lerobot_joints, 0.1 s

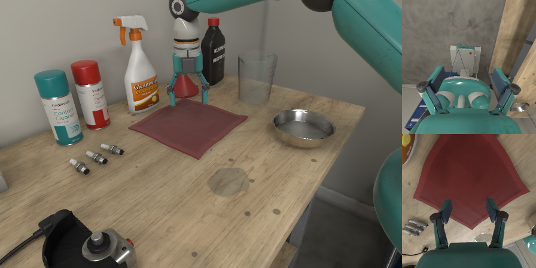R joints 77 25 61 -5 74 -122, 166 -733 69, 0 0 -100, -71 70 0, 72. L joints -37 46 53 -16 93 37, 504 -44 203, 0 0 -100, 0 -100 0, 96. Torso joints 517. Camera 653 -290 370, -66 -54 -53, -63 78 -1
{"right_j1.pos": 76.6, "right_j2.pos": 25.3, "right_j3.pos": 61.5, "right_j4.pos": -4.9, "right_j5.pos": 73.7, "right_j6.pos": -121.6, "right_grip.pos": 75, "left_j1.pos": -36.6, "left_j2.pos": 46.0, "left_j3.pos": 52.7, "left_j4.pos": -16.0, "left_j5.pos": 93.4, "left_j6.pos": 37.3, "left_grip.pos": 100, "t1.pos": 517.4}

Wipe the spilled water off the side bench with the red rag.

{"right_j1.pos": 76.8, "right_j2.pos": 25.9, "right_j3.pos": 62.9, "right_j4.pos": -4.9, "right_j5.pos": 71.6, "right_j6.pos": -121.7, "right_grip.pos": 75, "left_j1.pos": -36.6, "left_j2.pos": 46.1, "left_j3.pos": 52.6, "left_j4.pos": -16.0, "left_j5.pos": 93.4, "left_j6.pos": 37.3, "left_grip.pos": 100, "t1.pos": 517.4}
